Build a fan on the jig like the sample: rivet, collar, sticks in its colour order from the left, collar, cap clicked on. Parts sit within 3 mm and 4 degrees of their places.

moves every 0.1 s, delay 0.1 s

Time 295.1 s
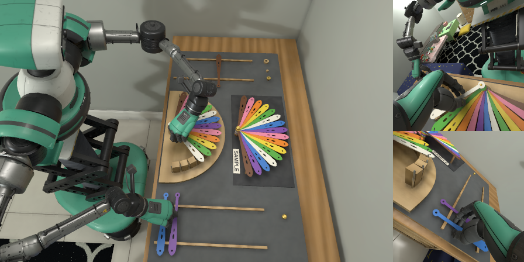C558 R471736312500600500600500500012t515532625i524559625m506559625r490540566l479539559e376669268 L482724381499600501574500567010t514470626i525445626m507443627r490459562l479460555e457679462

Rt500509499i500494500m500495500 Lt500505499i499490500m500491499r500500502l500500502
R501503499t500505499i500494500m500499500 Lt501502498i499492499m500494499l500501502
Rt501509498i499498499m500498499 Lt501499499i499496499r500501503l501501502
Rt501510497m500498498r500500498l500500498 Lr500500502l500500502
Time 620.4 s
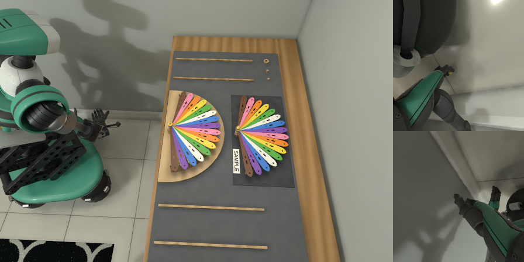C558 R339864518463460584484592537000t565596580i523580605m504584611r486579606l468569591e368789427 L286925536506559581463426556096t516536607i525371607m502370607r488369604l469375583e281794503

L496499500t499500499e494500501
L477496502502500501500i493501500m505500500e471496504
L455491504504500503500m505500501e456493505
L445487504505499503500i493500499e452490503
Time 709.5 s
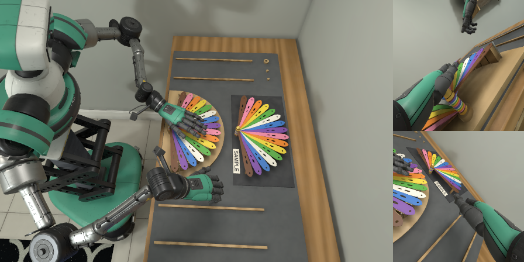C558 R500711322500600500595500531000t565596580i523580605m504584611r486579606l468569591e407696282 L485737390540588474426548546029t555396574i527357597m504347602r483355597l460377585e425701497

Lt502501501
L501509501
L501508501t500500501
L502503501
L501497501t500499500
L501490500t501500499
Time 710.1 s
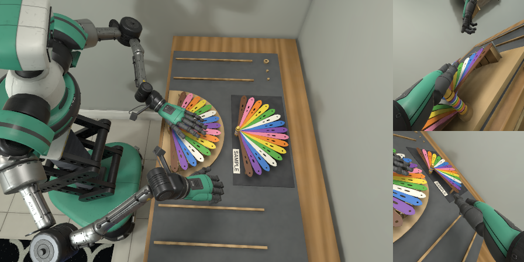C558 R500711322500600500595500531000t565596580i523580605m504584611r486579606l468569591e407696282 L485737390541588474426548546029t555396575i527357597m504347602r483355597l460377585e425701497

L500485500e502493502
L500478500t501500500e504489502
L499470500t500500501e505486503
L499469500t499500500e505486502
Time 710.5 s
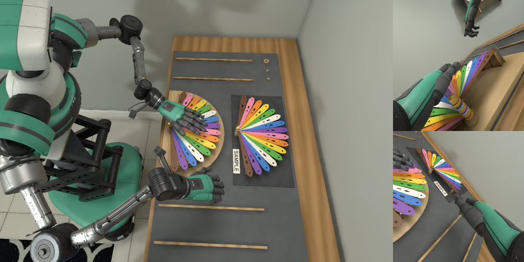C558 R500711322500600500595500531000t565596580i523580605m504584611r486579606l468569591e407696282 L485730390542587474426550546029t557396574i527357597m504347602r483355597l460377585e426698498

L500477500
L500488500
hold
hold
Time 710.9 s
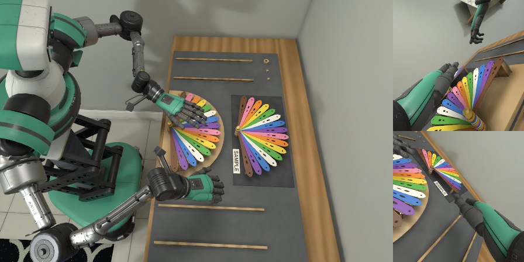C558 R500711322500600500595500531000t565596580i523580605m504584611r486579606l468569591e407696282 L485722390542587474426550546029t555396574i527357597m504347602r483355597l460377585e427695498

L500500500
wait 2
L501499503
L503497508501499502500
L508493520503498505500
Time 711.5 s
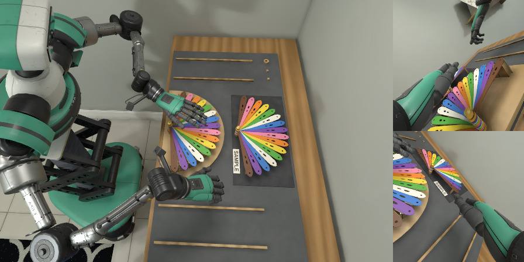C558 R500711322500600500595500531000t565596580i523580605m504584611r486579606l468569591e407696282 L485721391542587474426549546029t555396574i527357597m504347602r483355597l460377585e427694499

L514489532504497507500
L519486542506496509500
L521485548507496511500
L521483551507496513500e489470517
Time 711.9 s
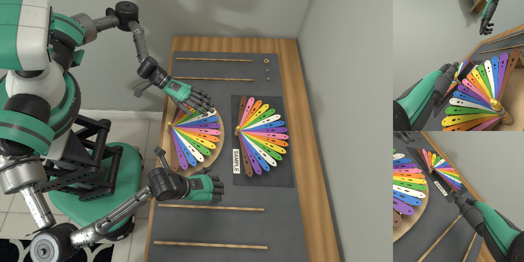C558 R500711322500600500595500531000t565596580i523580605m504584611r486579606l468569591e407696282 L492717407532593483418536545029t555396574i527357597m504347602r483355597l460377585e423685506

L521482552506495513500
L522483552506495513500
L522484552506495513500
L521484550506496512500
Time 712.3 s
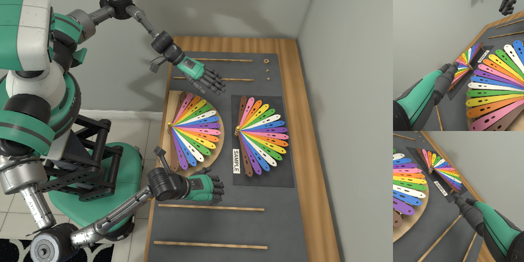C558 R500711322500600500595500531000t565596580i523580605m504584611r486579606l468569591e407696282 L500710429515599493411516542029t555396574i527357597m504347602r483355597l460377585e420676510

L520485547505496512500
L516488538504496510500
L511492527503497507500
L506495515
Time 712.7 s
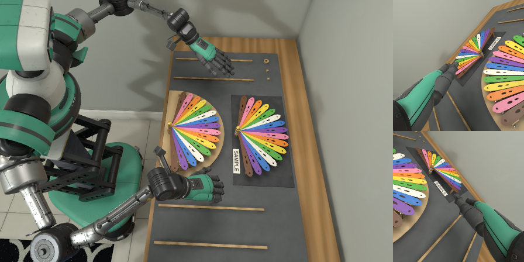C558 R500711322500600500595500531000t565596580i523580605m504584611r486579606l468569591e407696282 L506705445501600499407501538029t555396574i527357597m504347602r483355597l460377585e420674510

L503498506501500501500
hold
hold
hold
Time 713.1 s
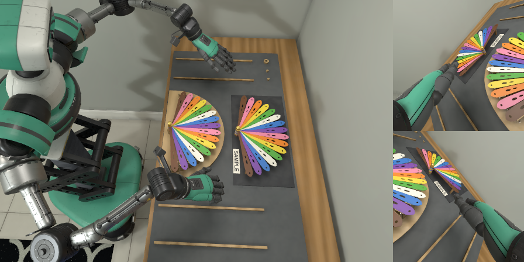C558 R500711322500600500595500531000t565596580i523580605m504584611r486579606l468569591e407696282 L507705447500600500407500538029t555396574i527357597m504347602r483355597l460377585e421673509

hold
R500499499
R500498498
R501495495
R502492491
R503490489
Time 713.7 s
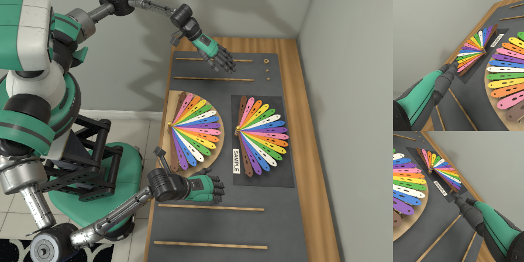C558 R501710320500600500595500531000t565596580i523580605m504584611r486579606l468569591e407695281 L507705447500600500407500538029t555396574i527357597m504347602r483355597l460377585e421673509

R503490488
R503491488
R503491490
R502494493
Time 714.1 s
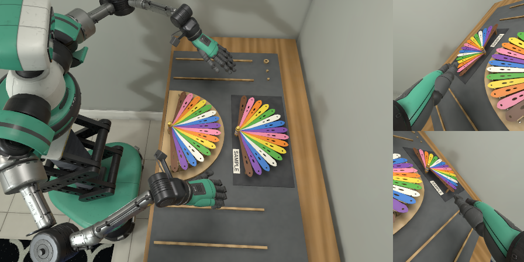C558 R502706316500600500595500531000t565596580i523580605m504584611r486579606l468569591e408694281 L507705447500600500407500538029t555396574i527357597m504347602r483355597l460377585e421673509

R501496496
hold
hold
hold
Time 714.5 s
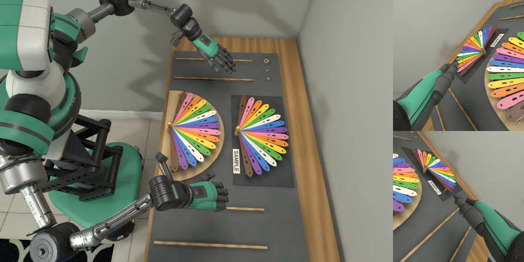C558 R502705314500600500595500531000t565596580i523580605m504584611r486579606l468569591e408693281 L507705447500600500407500538029t555396574i527357597m504347602r483355597l460377585e421673509

hold
hold
hold
hold
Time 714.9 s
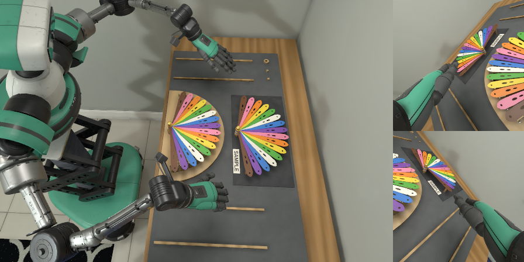C558 R502705314500600500595500531000t565596580i523580605m504584611r486579606l468569591e408693281 L507705447500600500407500538029t555396574i527357597m504347602r483355597l460377585e421673509

hold
hold
hold
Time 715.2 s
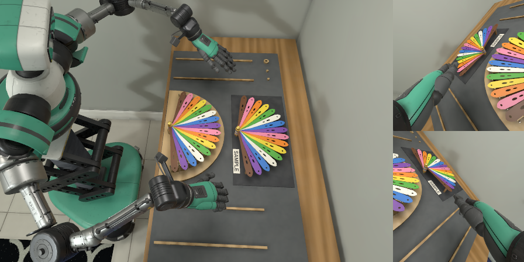C558 R502705314500600500595500531000t565596580i523580605m504584611r486579606l468569591e408693281 L507705447500600500407500538029t555396574i527357597m504347602r483355597l460377585e421673509

hold
hold
hold
hold
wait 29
done
